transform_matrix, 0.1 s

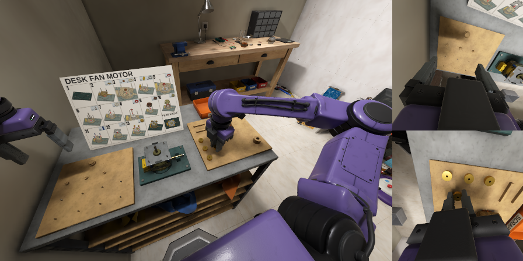R 393 -236 48, 0 0 -100, 97 25 0, 20. L 478 269 178, 0 0 -100, 0 -100 0, 94. Base. Head -23 46. Camera 124 -32 477, 64 -27 -72, -39 -92 0
right matrix: -0.254 0.967 -0.003 0.393 0.967 0.254 -0.005 -0.236 -0.004 -0.004 -1.000 0.048; gripper: 0.020
left matrix: 1.000 0.000 0.000 0.478 0.000 -1.000 0.000 0.269 0.000 0.000 -1.000 0.178; gripper: 0.094
base: 0.000 0.000 0.000
head: -0.401 0.801

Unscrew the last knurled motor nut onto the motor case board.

right matrix: -0.233 0.972 -0.003 0.393 0.972 0.233 -0.004 -0.235 -0.003 -0.004 -1.000 0.034; gripper: 0.000
left matrix: 1.000 0.000 0.000 0.478 0.000 -1.000 -0.001 0.269 0.000 0.001 -1.000 0.178
